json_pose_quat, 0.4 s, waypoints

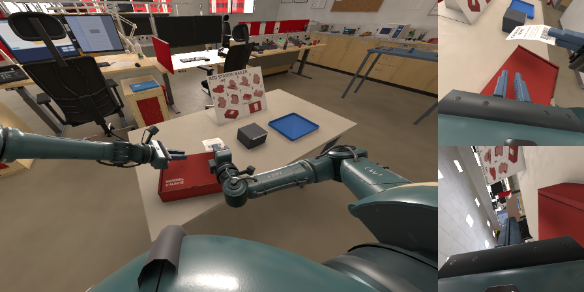R 494 -118 169, 99 0 -15, -15 -1 -99, 0. L 534 7 125, 25 -81 -54, -95 -30 1, 16. Base. Head -16 43. Camera 109 -23 549, 70 -20 -68, -27 -96 0
{"right": {"position": [0.494, -0.118, 0.169], "rotation": [0.459, -0.538, 0.533, -0.465], "gripper": 0.000}, "left": {"position": [0.534, 0.007, 0.125], "rotation": [0.288, 0.708, -0.518, 0.384], "gripper": 0.016}, "base": [0.000, 0.000, 0.000], "head": [-0.278, 0.750]}

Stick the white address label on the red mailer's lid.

{"right": {"position": [0.469, -0.055, 0.147], "rotation": [0.449, -0.517, 0.544, -0.485], "gripper": 0.004}, "head": [-0.276, 0.750]}
